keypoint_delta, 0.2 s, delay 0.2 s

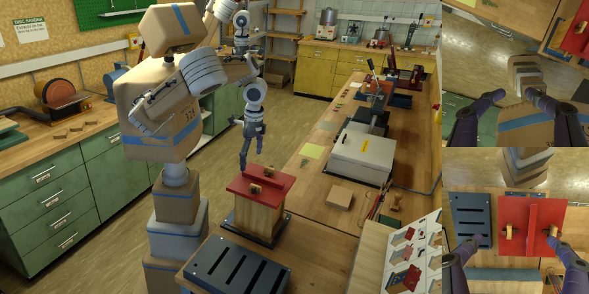R 104 533 833, 1 100 1, 51 -1 86, 100, tips 0 -59 146, 0 58 147. L 82 388 1194, 0 100 0, -14 0 -99, 30, tips 0 23 146, 0 -23 146. Base. Camera 813, 0 51 86, 100 -1 0

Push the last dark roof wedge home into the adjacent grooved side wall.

R500498501495500495500501503t500499501i500500500 L501500500499500495501500504i500499500 B500500500
